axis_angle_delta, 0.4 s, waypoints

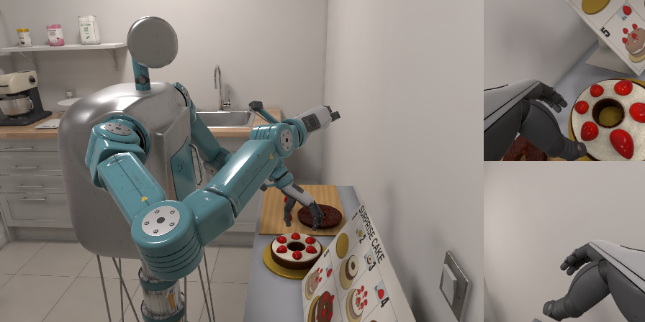R 457 -57 463, 0 92 -38, 92 15 37, 61, tips 15 9 124, 21 84 126, 4 85 125. L 451 99 85, 0 -9 -100, -97 25 -2, 68, tips 15 -6 124, 21 -89 125, 4 -89 125. Base. Camera 381 -948 716, -10 93 -37, 100 9 -4

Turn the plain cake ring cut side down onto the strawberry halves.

right position: -0.1 1.0 -7.0; rotation: 0.62 -0.76 0.19 13.9; gripper: 5.1; thumb: 0.0 0.8 0.0; index: 0.0 -0.6 0.0; middle: 0.0 -0.3 0.0
left position: 2.1 10.2 0.0; rotation: -0.26 -0.10 -0.96 8.3; gripper: 6.5; thumb: 0.0 0.0 0.0; index: 0.0 0.2 0.0; middle: 0.0 0.1 0.0
base: -0.1 0.0 0.0
